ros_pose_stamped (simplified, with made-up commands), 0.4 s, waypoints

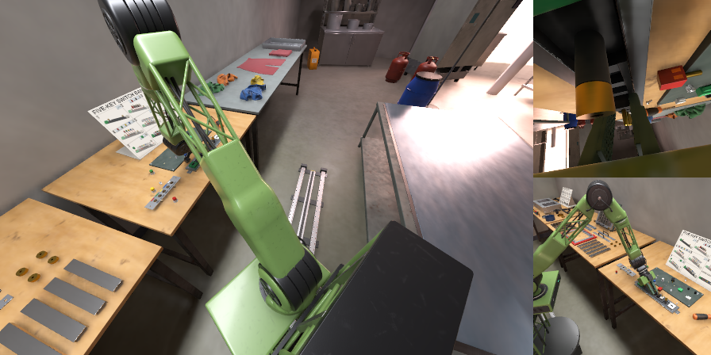R 850 -158 20, 36 -62 -69, 87 50 1, 21. Base. Camera -2 141 676, 50 -46 -74, -68 -74 0
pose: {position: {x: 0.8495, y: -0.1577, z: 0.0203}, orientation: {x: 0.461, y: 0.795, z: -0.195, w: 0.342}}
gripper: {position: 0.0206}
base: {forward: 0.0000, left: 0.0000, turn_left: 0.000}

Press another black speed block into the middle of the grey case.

pose: {position: {x: 0.8494, y: -0.1573, z: 0.0202}, orientation: {x: 0.462, y: 0.796, z: -0.194, w: 0.340}}
gripper: {position: 0.0318}
